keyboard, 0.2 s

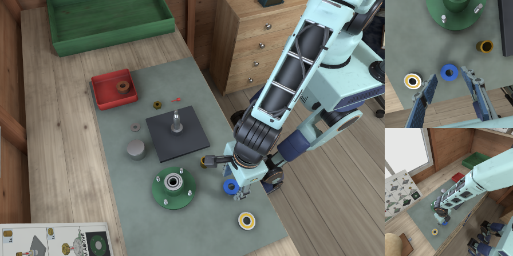R 135 689 242, -1 100 0, -36 0 93, 62. Base. Camera 748, 2 85 52, 100 -3 0

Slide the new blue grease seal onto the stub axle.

> f10 w2
